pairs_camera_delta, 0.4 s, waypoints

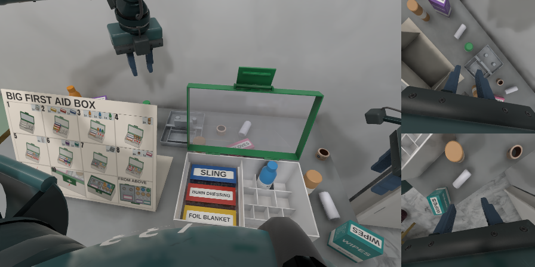R 396 98 431, 0 68 73, 51 -63 58, 53. L -160 -177 529, -13 50 86, 89 -33 33, 32. Base. Head 21 47. Camera 554, 0 -68 -73

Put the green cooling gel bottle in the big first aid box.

R: position x=+0 y=+0 z=+0 | L: position x=-32 y=+19 z=+94 rotation rx=+0.6 ry=-1.3 rz=-1.5 | base forward=+0 left=+0 turn_left=+0.0
